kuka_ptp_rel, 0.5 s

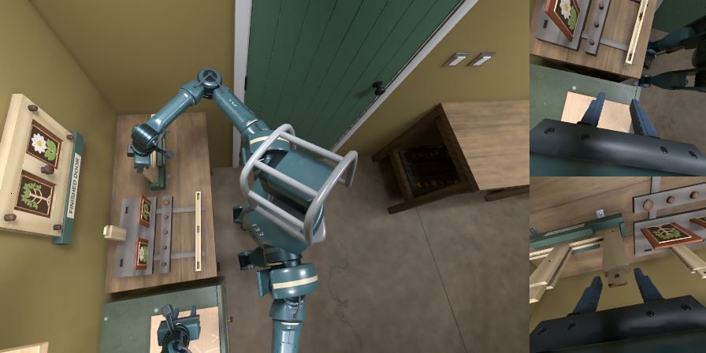R joints 100 58 -92 108 -100 80 -130, 514 -267 242, 38 0 -93, -1 100 0, 57. L joints 107 77 -103 119 -69 78 -50, 370 269 214, -1 -35 -94, -100 1 1, 44. Torso joints 444. Base. Camera 208 142 1132, -17 -32 -93, -98 14 13

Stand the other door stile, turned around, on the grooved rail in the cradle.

R: PTP_REL {A1 3.46, A2 -13.76, A3 2.75, A4 -11.68, A5 5.31, A6 6.64, A7 2.27}
R: GRIP(67.8)
L: PTP_REL {A1 0.01, A2 -0.05, A3 0.00, A4 -0.04, A5 0.02, A6 0.01, A7 0.02}
